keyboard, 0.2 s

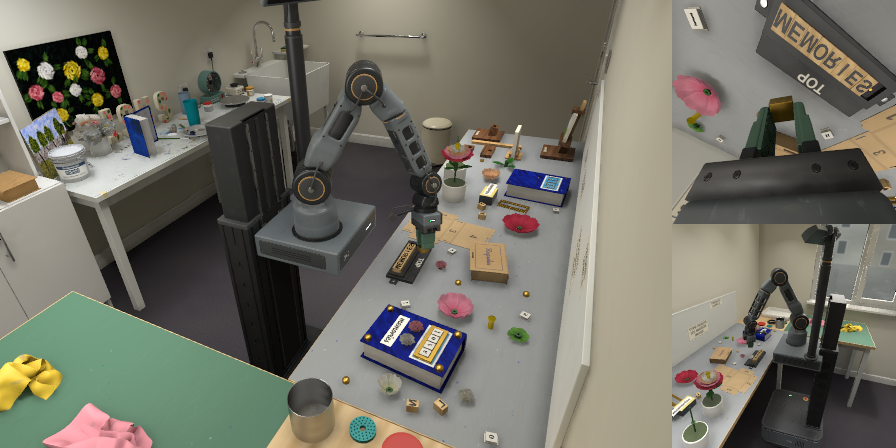R 231 772 1119, 1 98 -21, -24 21 95, 25. Base. Camera 1677, -3 53 85, 100 5 0

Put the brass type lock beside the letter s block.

> a4 w36 k1 q17 j2 x25
